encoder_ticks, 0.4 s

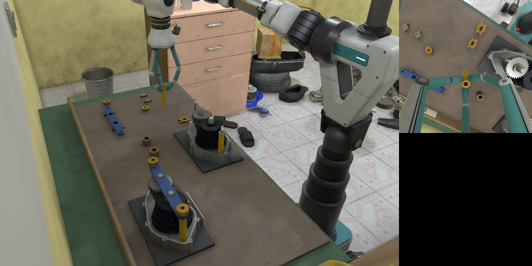R joints 130 69 -117 97 -78 95 120, 490 -374 1034, 0 -1 -100, 7 100 -1, 12, tips 0 -12 198, 11 6 199, -11 7 199. Torso joints 314. Base. Camera 912 560 1563, -42 -70 -57, -86 51 1
3526,2829,714,3152,1164,3132,3408,12,0,-12,198,11,6,199,-11,7,199,314,0,0,2048

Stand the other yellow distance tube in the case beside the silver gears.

3615,2813,737,3271,1247,3196,3549,0,0,-7,197,1,1,196,-2,2,196,313,0,0,2048
